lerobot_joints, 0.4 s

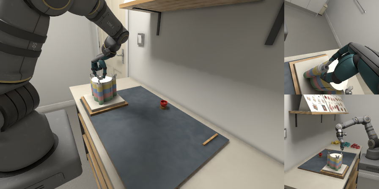R joints 39 27 72 104 12 68 -96, 346 216 208, 0 -1 -100, -54 84 0, 21, tips 13 16 104, 13 62 105, 5 37 53. Torso joints 571. Base. Camera 169 -379 409, 53 72 -45, 82 -57 5
{"j1.pos": 38.7, "j2.pos": 27.2, "j3.pos": 72.1, "j4.pos": 104.3, "j5.pos": 11.8, "j6.pos": 68.5, "j7.pos": -95.7, "grip.pos": 26, "thumb_x.pos": 12.7, "thumb_y.pos": 16.3, "thumb_z.pos": 104.1, "index_x.pos": 12.5, "index_y.pos": 62.0, "index_z.pos": 105.2, "middle_x.pos": 5.2, "middle_y.pos": 37.3, "middle_z.pos": 53.2, "t1.pos": 570.6, "forward.pos": 0.0, "left.pos": 0.0, "turn_left.pos": 0.0}

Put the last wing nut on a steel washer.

{"j1.pos": 37.3, "j2.pos": 26.9, "j3.pos": 72.0, "j4.pos": 105.4, "j5.pos": 12.9, "j6.pos": 64.8, "j7.pos": -93.7, "grip.pos": 7, "thumb_x.pos": 13.5, "thumb_y.pos": 26.7, "thumb_z.pos": 102.1, "index_x.pos": 14.3, "index_y.pos": 51.9, "index_z.pos": 103.3, "middle_x.pos": 5.3, "middle_y.pos": 37.4, "middle_z.pos": 53.2, "t1.pos": 570.6, "forward.pos": 0.0, "left.pos": -0.1, "turn_left.pos": 0.0}
